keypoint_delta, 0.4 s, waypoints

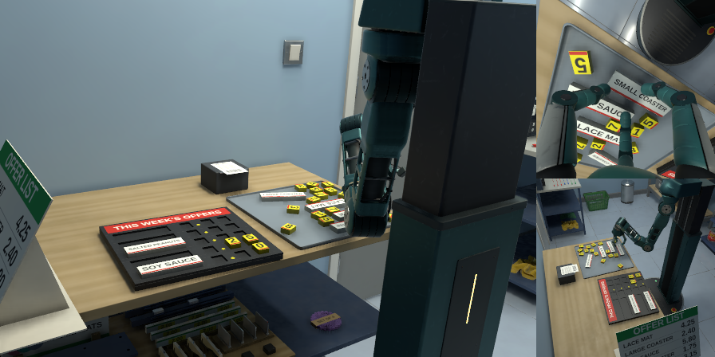R 296 539 1388, -1 100 -1, -83 -1 -56, 52, tips 0 -34 152, 30 17 153, -30 17 153. Base. Camera 1377, 2 32 95, 100 -5 0

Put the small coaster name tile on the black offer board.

R511513503501498496505500507t500501500i499500500m500500500 B500500500
